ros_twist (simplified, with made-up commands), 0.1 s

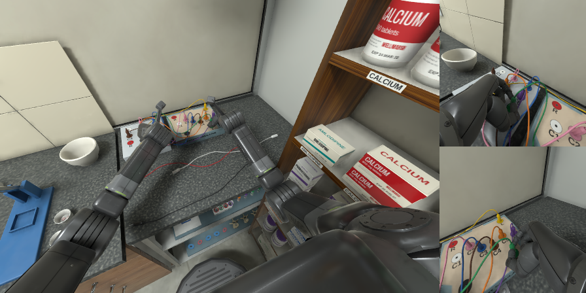R 647 -217 66, 49 47 -73, 68 -73 -1, 2, tips 18 34 106, 18 58 108, 6 45 64, -10 43 56, -22 42 51. L 683 23 67, 60 -35 -72, -53 -85 -3, 2, tips 18 -34 107, 18 -57 108, 7 -45 63, -10 -43 56, -22 -42 51. Base. Camera 67 -31 572, 62 -25 -74, -37 -93 0

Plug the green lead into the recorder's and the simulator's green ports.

right_twist: {linear: {x: -0.001, y: 0.001, z: -0.006}, angular: {x: 0.00, y: 0.00, z: 0.00}}
right_gripper: {position: 0.000}
right_thumb: {thumb_x: 0.000, thumb_y: 0.000, thumb_z: 0.000}
right_index: {index_x: 0.000, index_y: 0.000, index_z: 0.000}
right_middle: {middle_x: 0.000, middle_y: 0.000, middle_z: 0.000}
right_ring: {ring_x: 0.000, ring_y: 0.000, ring_z: 0.000}
right_little: {little_x: 0.000, little_y: 0.000, little_z: 0.000}
left_twist: {linear: {x: -0.002, y: -0.003, z: -0.010}, angular: {x: 0.00, y: 0.00, z: 0.00}}
left_gripper: {position: 0.000}
left_thumb: {thumb_x: 0.000, thumb_y: 0.000, thumb_z: 0.000}
left_index: {index_x: 0.000, index_y: 0.000, index_z: 0.000}
left_middle: {middle_x: 0.000, middle_y: 0.000, middle_z: 0.000}
left_ring: {ring_x: 0.000, ring_y: 0.000, ring_z: 0.000}
left_little: {little_x: 0.000, little_y: 0.000, little_z: 0.000}
cmd_vel: {linear: {x: 0.000, y: 0.000}, angular: {z: 0.00}}
